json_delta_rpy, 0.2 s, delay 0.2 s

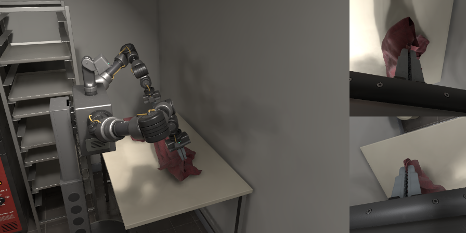R 434 -375 296, 32 -3 -95, -95 1 -32, 3. L 466 194 311, 32 -5 -95, 90 -31 32, 3. Base. Camera -16 -1478 1079, 31 85 -43, 94 -34 1

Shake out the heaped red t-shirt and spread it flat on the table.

{"right": {"position": {"x": 13.3, "y": 3.8, "z": 36.6}, "rotation": {"roll": -0.7, "pitch": -3.9, "yaw": 0.5}, "grip": 0.00}, "left": {"position": {"x": 6.3, "y": 10.3, "z": 32.3}, "rotation": {"roll": -1.7, "pitch": -3.2, "yaw": 3.9}, "grip": 0.00}}
